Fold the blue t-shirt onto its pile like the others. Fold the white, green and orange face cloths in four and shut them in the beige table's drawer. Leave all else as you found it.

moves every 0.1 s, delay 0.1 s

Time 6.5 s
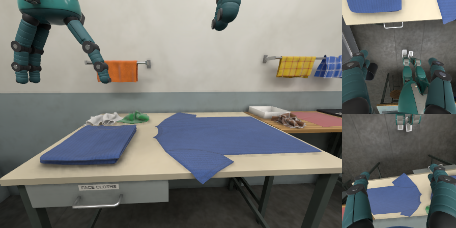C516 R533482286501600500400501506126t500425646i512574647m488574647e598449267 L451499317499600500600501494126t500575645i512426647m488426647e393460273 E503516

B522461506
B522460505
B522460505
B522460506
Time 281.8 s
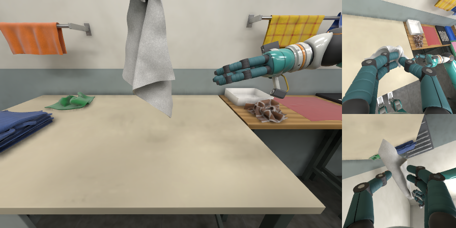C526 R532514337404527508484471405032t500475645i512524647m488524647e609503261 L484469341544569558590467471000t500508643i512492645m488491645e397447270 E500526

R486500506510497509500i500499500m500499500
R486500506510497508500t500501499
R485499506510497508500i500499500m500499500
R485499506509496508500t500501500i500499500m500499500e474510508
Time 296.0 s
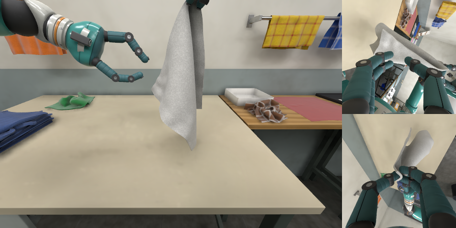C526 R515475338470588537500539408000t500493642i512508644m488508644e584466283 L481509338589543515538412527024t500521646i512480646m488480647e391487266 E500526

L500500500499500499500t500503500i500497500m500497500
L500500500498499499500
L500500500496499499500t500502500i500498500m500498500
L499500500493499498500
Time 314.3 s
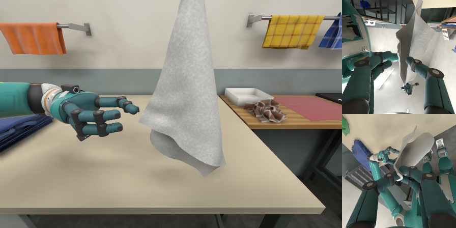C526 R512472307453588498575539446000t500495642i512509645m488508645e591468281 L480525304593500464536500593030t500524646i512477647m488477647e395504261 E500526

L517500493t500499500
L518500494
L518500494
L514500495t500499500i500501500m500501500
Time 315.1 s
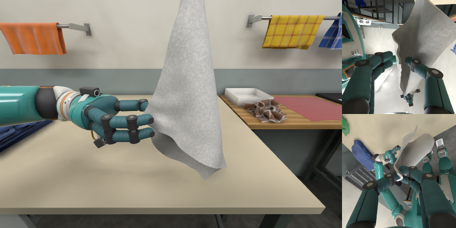C526 R512472307453588498575539446000t500495642i512509645m488508645e591468281 L493525299594500467533500594027t500523646i512479646m488479647e396507260 E500526

hold
L500500500
hold
hold
hold
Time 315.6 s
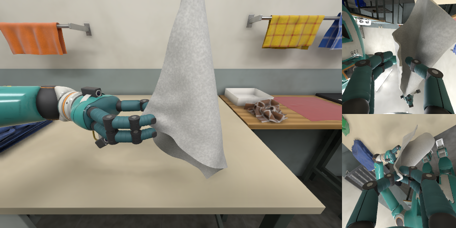C526 R512472307453588498575539446000t500495642i512509645m488508645e591468281 L493525299594500467533500594027t500523646i512479646m488479647e396507260 E500526

hold
hold
hold
hold
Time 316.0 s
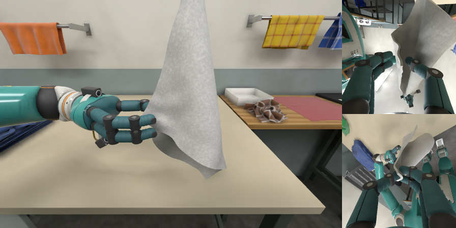C526 R512472307453588498575539446000t500495642i512509645m488508645e591468281 L493525299594500467533500594027t500523646i512479646m488479647e396507260 E500526

hold
Lt500497500i500502500m500502500
L501499501t500495498i500503499m500504499
Lt500497500i500503500m500503500
L501499501t500495498i500504499m500504499
L501499500t500487496i500510497m500510497
L501499500t500499500i500501500m500501500
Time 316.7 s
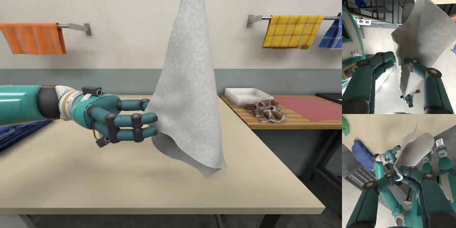C526 R512472307453588498575539446000t500495642i512509645m488508645e591468281 L494525299594500467533500594019t500518645i512482646m488482646e396507260 E500526

Lt500492497i500506498m500507498
Lt500503503i500499502m500499502
Lt500501502i500501501m500501501
Lt500502502i500499501
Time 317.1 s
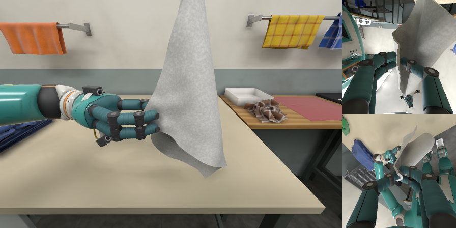C526 R512472307453588498575539446000t500495642i512509645m488508645e591468281 L494524299594500467533500594006t500511643i512487645m488488645e396507260 E500526

Lt500488495i500509497m500510497
Lt500478489i500516493m500517493
Lt500478488i500518492m500518492
Lt500481489i500516493m500516492
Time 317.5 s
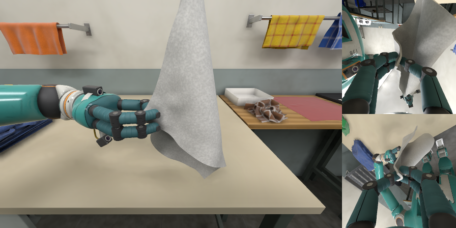C526 R512472307453588498575539446000t500495642i512509645m488508645e591468281 L494524299594500467533500594000t500507642i512491644m488492645e396507260 E500526

Lt500480488i500517492m500517492
hold
Li500517492
Lt500480488
hold
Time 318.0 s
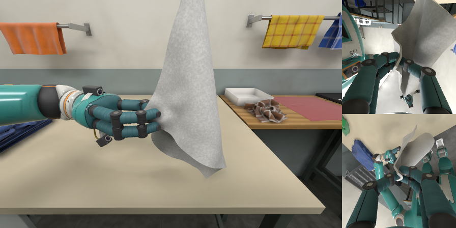C526 R512472307453588498575539446000t500495642i512509645m488508645e591468281 L494524299594500467533500594000t500506642i512492644m488493644e396507260 E500526

Li500517492
hold
hold
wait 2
R505499499499502500500 L502497499500499502500
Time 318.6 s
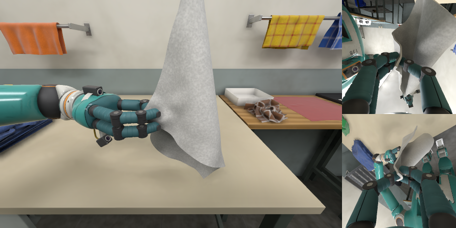C526 R512472307453588498575539446000t500495642i512509645m488508645e591468281 L494524299594500467533500594000t500506642i512492644m488493644e396507260 E500526

R511497497499504500500 L503493498501498504500
R518495495498505500500 L504490496502498507500
R523495494497507500500 L505488494502497509500
R525496494497508499500e524493488 L506487494502497510500
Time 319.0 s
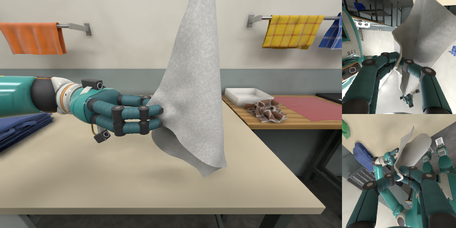C526 R517471306453588499572538442000t500495642i512509645m488508645e594468279 L495522298595506469531500595000t500506642i512492644m488493644e394504260 E500526

R525497493497508499500e527488485 L506487494503497510500
R524497493497508500500e525491485 L507487495503497510500
R524499493497507499500 L507488494502497510500
R524500494497507499500 L507488495502497510500
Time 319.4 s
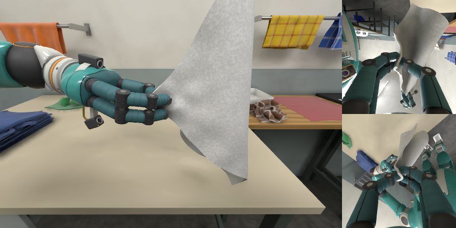C526 R528470303453588501564535431000t500495642i512508645m488508644e605465273 L498517296594522474527501596000t500506642i512492644m488493644e389493261 E500526

R524500494497508500500 L507488495503497510500m500517492
R524502493497508500500 L507489494503497510500
R523504493497508499500 L508488494502497510500
R523504493497508499500 L508489495502497510500m500517491
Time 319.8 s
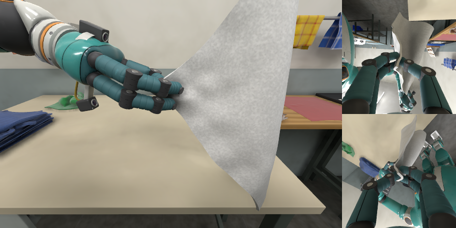C526 R538470300454589502556531423000t500495642i512508645m488508644e614465267 L501512294591537480522501598000t500506642i512492644m488494644e387481264 E500526

R523505493497508499500 L508490495502497510500i500518491
R522507494497508499500 L509491495503497510500
R522507493497508500500 L509492495503497510500
R522508493497508500500 L510494494502497510500
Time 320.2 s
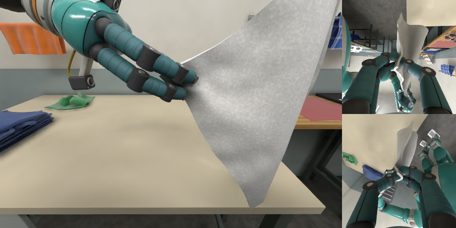C526 R548473297455589504546527415000t500495642i512508645m488507644e621466259 L505507292585551486517500599000t500506642i512492645m488494644e389467267 E500526

R521510493497508499500m500483492e517499477 L510494494502497510500
R520512493497507499500 L511495495503497510500
R520514493497507499500 L511496495503497511500
R520516493497508500500i500482491 L511497495502498510500
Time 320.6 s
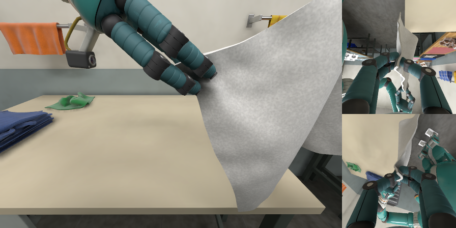C526 R558477294457590506535523409000t500495642i512508645m488507644e629467249 L509505290577564492512498599000t500506642i512492645m488494644e395453270 E500526

R520516493497508500500 L511496495502498510500
R518516493497508500500 L511498495502497510500
R518516493497508499500t500520487 L512498495502497510500
R518517493497507499500e510502477 L512499495502497510500
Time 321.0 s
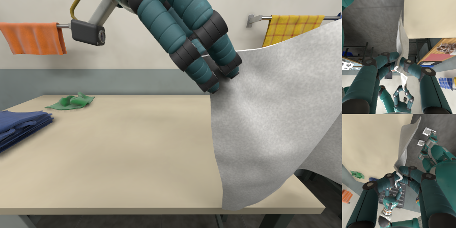C526 R566484291457590507524519405000t500495642i512508645m488507644e635468238 L514504288566575497509497600000t500506642i512492645m488494644e405441273 E500526

R518518494498507500500e509503476 L513500495503497510500
R517519494498508500500 L513501495503497510500
R516518493498508499500 L513499496503497509500
R515520493497507499500 L513501496502497509500
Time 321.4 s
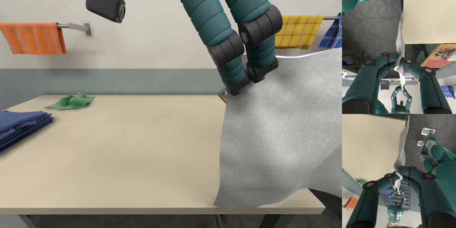C526 R574492288459591509513515402000t500495642i512508645m488507644e639468227 L519504286554584503505493600000t500506642i512492645m488494644e418430274 E500526

R514519494497506499500 L513501496502497509500
R512517495498506500500t500520488 L511502496502498507500
R510513496499505500500 L509502497502498506500
R507509497499503499500 L506501498501499504500
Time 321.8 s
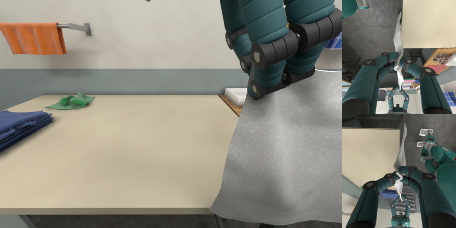C526 R580500285460591509503511401000t500495642i512508645m488507644e641468219 L524505284543590508502491600000t500505642i512492645m488494644e430423274 E500526

R504507498499502499500 L505500499500499503500
R502504499
hold
L500500499
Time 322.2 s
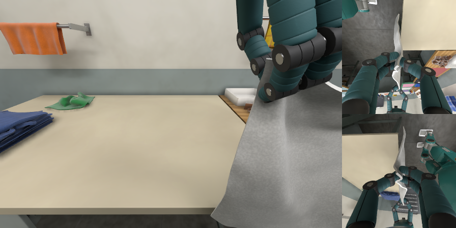C526 R582504284461592509500510401000t500495642i512508645m488507644e642469216 L526505284538592509501490600000t500505642i512492645m488494644e435422274 E500526

hold
L500500500
hold
hold
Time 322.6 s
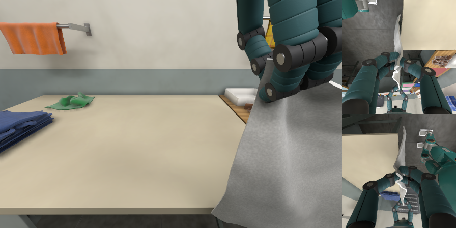C526 R582504284461592509500510401000t500495642i512508645m488507644e642469216 L526505284539592509501490600000t500505642i512492645m488494644e435422274 E500526

E499500
E484504
E455511
E423519
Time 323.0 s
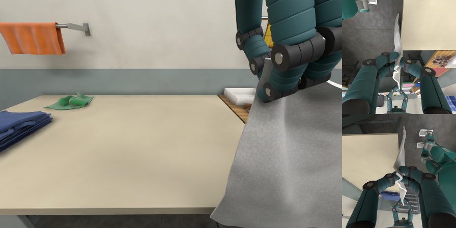C526 R581503285461592509501510401000t500495642i512508645m488507644e642469218 L525505284538592510499490600000t500505642i512492645m488494644e435422273 E499526

E399525
E394526
E409523
E441515
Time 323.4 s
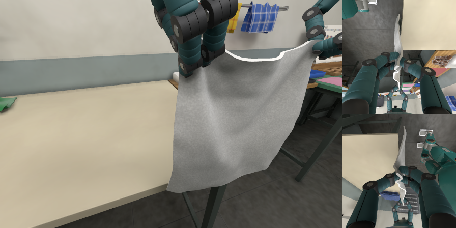C531 R554501311461592494538510408000t500495642i512508645m488507644e635467272 L502503290532592523462490592000t500505642i512492645m488494644e422420246 E477531

hold
hold
hold
hold
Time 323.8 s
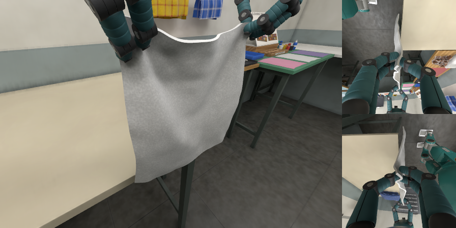C534 R536500321463592486556510418000t500495642i512508645m488507644e623466298 L490502289527592529444490583000t500505642i512492645m488494644e420418230 E466534

hold
hold
hold
hold
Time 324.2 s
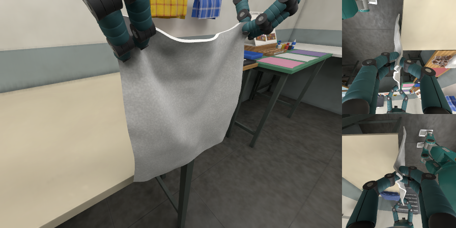C534 R536500321463592486556510418000t500495642i512508645m488507644e623466299 L490502289527592529444490582000t500505642i512492645m488494644e420418230 E466534

hold
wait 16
R498502504499500500500 L498502504
R497504509498500499500 L496504508499500499500
R495507513497500498500 L494507513497500498500
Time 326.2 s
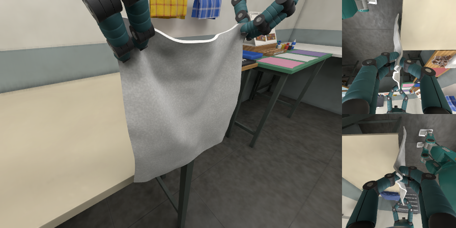C534 R535501322463592485556509418000t500495642i512508645m488507644e622466299 L489502290527592529444490582000t500505642i512492645m488494644e420419230 E466534

R493509517497501498500 L492508516497500497500
R492510518497501498500 L491510517497500498500
R492510517497500498500 L491510517497500498500
R491511516497500498500 L490510516497500498500
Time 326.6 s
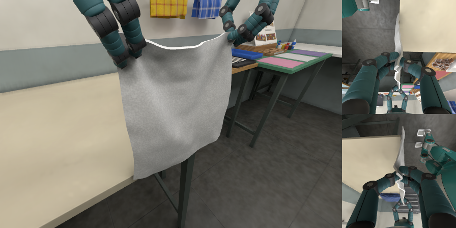C534 R532505329466592481556503417000t500495642i512508645m488507644e616470305 L486506297530592524444496583000t500505642i512492645m488494644e418426233 E466534

R490512515497500498500 L490511516498500498500
R489511515498500498500 L490511516498500498500
R490511515498500498500 L490511515498500498500
R490512515498500498500 L490512515498500498500
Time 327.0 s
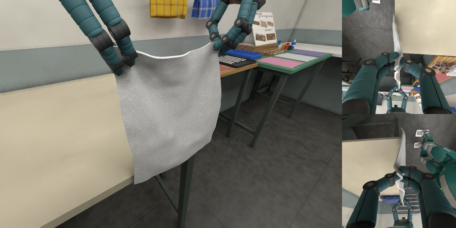C534 R528509336469592477556498417000t500496642i512508645m488507644e608475310 L481511304533592521444502583000t500505642i512492645m488494644e416434237 E466534

R490513515498500498500 L490512515498500499500
R490512515498500499500 L490512515498500499500
R490512515498500499500 L490512515498500498500
R490512515498500498500 L490512515498500498500t500480488
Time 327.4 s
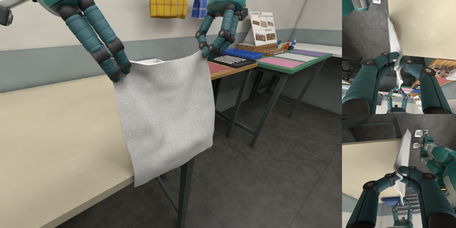C534 R524515343471592473556494417000t500496642i512508645m488507644e600480315 L477517310535592517444506583000t500505642i512492645m488494644e417442240 E466534

R490512515498500498500 L490511515498500499500
R490511515t500520488 L490511515
R490511515 L490511515
R490511515 L490510516500500500500
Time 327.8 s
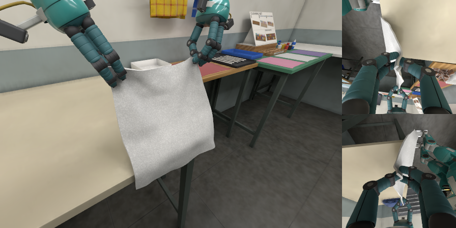C534 R519520349473591470556490418000t500496642i512508645m488507644e591483318 L472522317537592514445509583000t500505642i512492645m488494644e419449243 E466534

R489511515 L490510516
R489510516 L489510516
R490510516 L489510516
R489509515 L489509516
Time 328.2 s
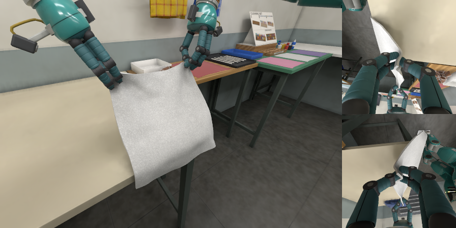C534 R515525356472591470556490418000t500496642i512508645m488507644e582484320 L467526324537592514445510583000t500505642i512492645m488494644e422455246 E466534

R489509515 L490508516
R491508513 L491508514
R493506511 L493506511
R495504508 L495504508
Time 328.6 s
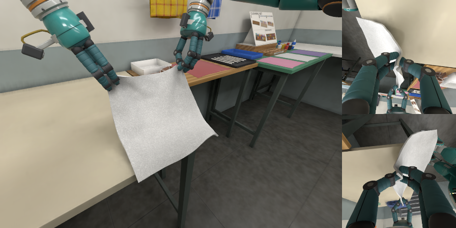C534 R510528362472591470556490418000t500496642i512508645m488507644e574484322 L463530330537592514445510583000t500505642i512492645m488494644e428461250 E466534

R497502505 L497503505
R498501502
L499500501
hold
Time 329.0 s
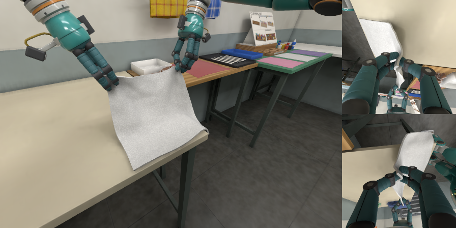C534 R509529364472592471556491418000t500496642i512508645m488507644e570484322 L462531332537592514445510583000t500505642i512492645m488494644e431463251 E466534

hold
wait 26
R500504500502500501500 L500504499502500501500
R501508499504500502500 L501508498504500503500
R503512496506500504500 L502513496506500504500
